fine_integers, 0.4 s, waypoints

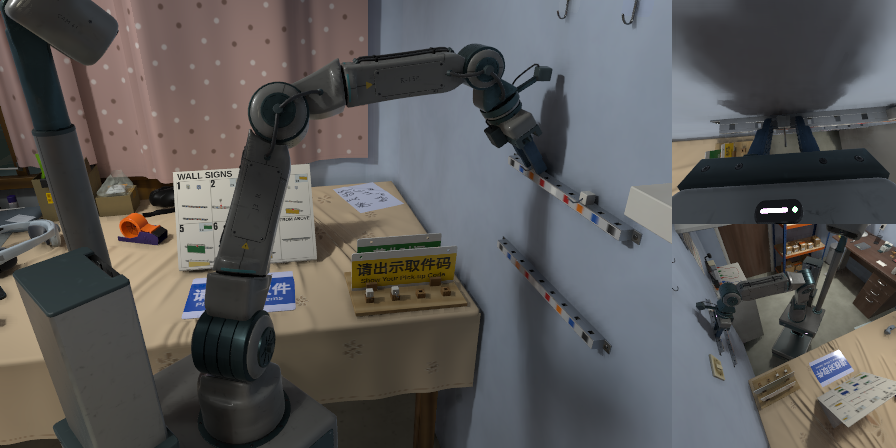R 619 -230 456, 45 -36 -82, -62 -78 1, 32. Base. Camera -275 -578 763, 64 63 -43, 69 -72 -3
61877,-23005,45628,26585,-9260,8362,3202,0,0,0

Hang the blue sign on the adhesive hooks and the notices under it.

58239,-19752,47605,26693,-9040,8416,3202,2,1,-2
